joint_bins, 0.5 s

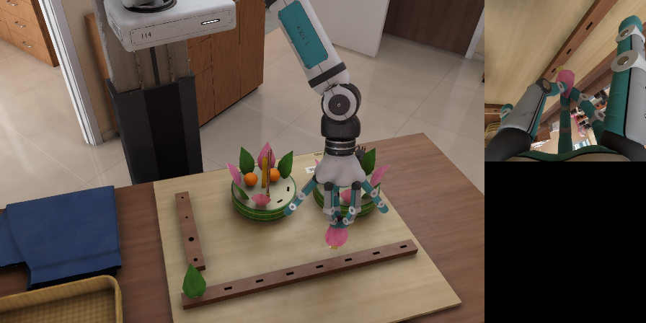R joints -17 62 73 -33 29 73, 775 149 143, 39 -16 -91, 79 -45 42, 6, tips 0 -8 145, 105 -34 136, 7 10 147, -7 10 146, -104 -34 137. Torso joints 871. Base. Camera 1191 -288 818, -67 34 -67, 46 89 -1

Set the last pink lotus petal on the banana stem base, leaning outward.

119 125 128 115 165 209 0 128 128 128 128 128 128 128 128 128 128 128 128 128 128 128 128 128 128 128
